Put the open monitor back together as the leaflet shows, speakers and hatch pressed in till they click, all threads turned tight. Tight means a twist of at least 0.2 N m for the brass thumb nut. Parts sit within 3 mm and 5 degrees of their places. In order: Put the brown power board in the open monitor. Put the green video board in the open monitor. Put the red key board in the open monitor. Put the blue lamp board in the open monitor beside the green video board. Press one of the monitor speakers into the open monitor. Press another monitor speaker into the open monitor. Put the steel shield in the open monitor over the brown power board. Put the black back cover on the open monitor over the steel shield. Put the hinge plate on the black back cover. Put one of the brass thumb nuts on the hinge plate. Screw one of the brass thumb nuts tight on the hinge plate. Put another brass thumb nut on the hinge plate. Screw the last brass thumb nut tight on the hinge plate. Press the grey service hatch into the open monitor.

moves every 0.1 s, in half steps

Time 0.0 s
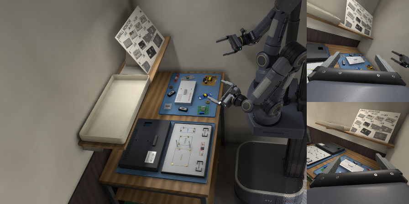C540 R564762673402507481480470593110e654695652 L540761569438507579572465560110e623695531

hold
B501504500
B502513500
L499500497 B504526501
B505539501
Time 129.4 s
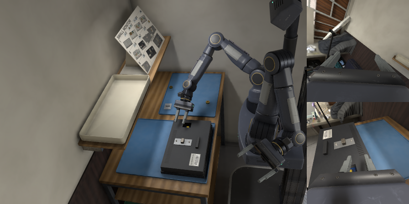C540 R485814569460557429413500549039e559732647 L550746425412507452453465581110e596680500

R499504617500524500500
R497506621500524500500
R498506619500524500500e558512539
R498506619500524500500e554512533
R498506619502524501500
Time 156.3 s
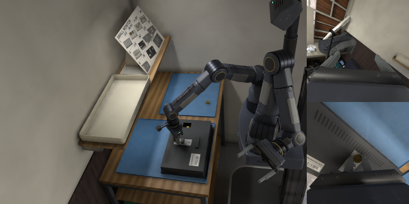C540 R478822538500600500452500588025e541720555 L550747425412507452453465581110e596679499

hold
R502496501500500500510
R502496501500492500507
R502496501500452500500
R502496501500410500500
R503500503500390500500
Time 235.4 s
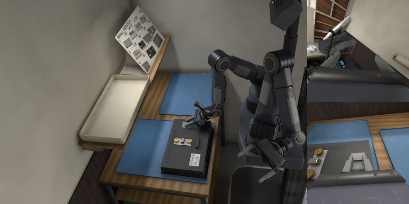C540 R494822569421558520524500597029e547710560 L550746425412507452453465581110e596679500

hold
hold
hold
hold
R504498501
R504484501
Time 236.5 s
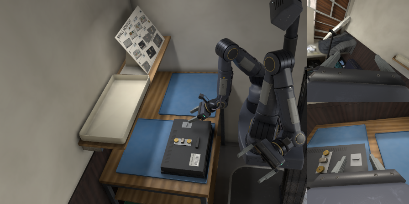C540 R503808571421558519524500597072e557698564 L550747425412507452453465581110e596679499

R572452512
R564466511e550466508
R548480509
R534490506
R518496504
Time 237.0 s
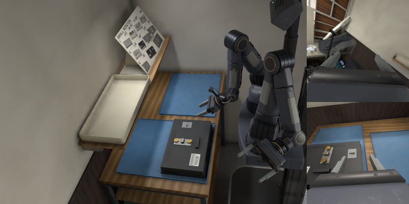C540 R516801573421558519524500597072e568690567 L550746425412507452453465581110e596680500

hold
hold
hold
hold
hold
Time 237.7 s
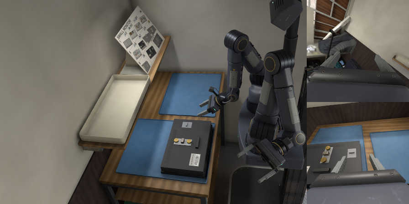C540 R516801573421558519524500597072e569690567 L550746425412507452453465581110e596679500

hold
hold
R502500501
done
